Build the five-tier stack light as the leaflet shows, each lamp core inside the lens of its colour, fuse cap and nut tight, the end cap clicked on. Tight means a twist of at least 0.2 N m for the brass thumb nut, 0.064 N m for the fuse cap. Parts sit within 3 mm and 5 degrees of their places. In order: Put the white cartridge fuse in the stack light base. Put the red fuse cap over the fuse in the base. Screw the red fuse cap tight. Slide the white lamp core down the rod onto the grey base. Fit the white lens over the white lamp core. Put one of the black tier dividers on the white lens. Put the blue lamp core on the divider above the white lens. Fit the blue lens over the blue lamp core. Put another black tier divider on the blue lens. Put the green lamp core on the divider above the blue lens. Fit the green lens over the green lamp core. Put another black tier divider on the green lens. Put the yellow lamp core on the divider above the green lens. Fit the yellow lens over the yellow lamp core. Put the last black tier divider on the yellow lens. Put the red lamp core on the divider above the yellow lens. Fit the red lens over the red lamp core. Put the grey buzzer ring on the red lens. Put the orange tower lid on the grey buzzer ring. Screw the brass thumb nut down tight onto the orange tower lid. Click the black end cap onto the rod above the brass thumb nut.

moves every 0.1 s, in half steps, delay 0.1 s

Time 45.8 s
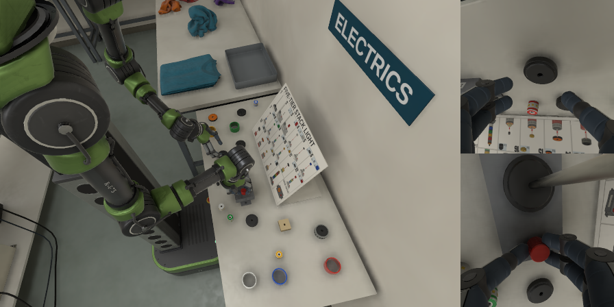C557 R488722353528596505594471519014t500483645i512514646m488514647e419646306 L462721407548587488511508599055t500536646i512465646m488465646e376636451

Rt500498500i500501500m500502500
Rt500497500i500503500m500503500
R499498497500476500500t500497500i500504500m500504500
R502498496500438500500t500496500i500506500m500506500
R502498495500402500500t500498500
R502498495500384500500i500503500
R502498495500378500500m500501500
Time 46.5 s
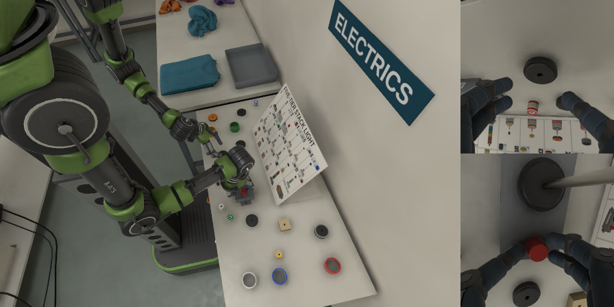C557 R489721353525596516580471553026t500478646i512520647m488521647e419646306 L462721407548587487511508599055t500536646i512465646m488465646e376636451

R502500496500378500500
R502500496500378500500
R502500496498376499500
R503500497498376499500
R503500499498376499500
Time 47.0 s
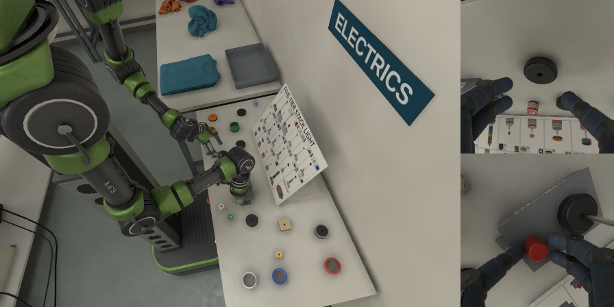C557 R489721353505595530515470594026t500478646i512521647m488521647e419646306 L462721407548587487511508599055t500536646i512465646m488465646e376636451

R504500500498376499500
R504498502500376500500
R504498502500378500500
R503498503501378498500
R501500503501378498500
